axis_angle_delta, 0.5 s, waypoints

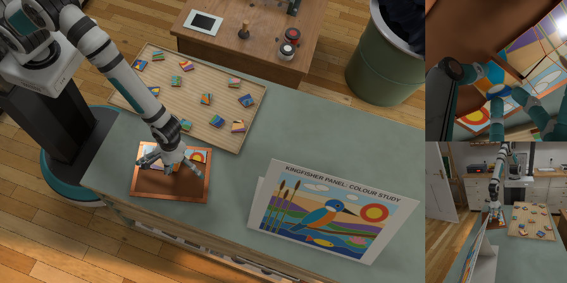R 605 -143 47, 0 0 -100, -15 99 0, 40, tips 0 -28 148, 112 -36 129, 15 25 148, -15 23 149, -112 -36 129. Base. Camera 842 -515 1113, -11 42 -90, 94 34 4

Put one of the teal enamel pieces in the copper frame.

position: -0.6 0.4 -1.1; rotation: 0.03 -0.19 0.98 0.2; gripper: 2.5; thumb: 0.0 1.7 -0.8; index: 0.0 0.0 0.0; middle: -0.3 -1.2 -0.5; ring: 0.5 -1.2 -0.5
base: 0.0 0.0 0.0
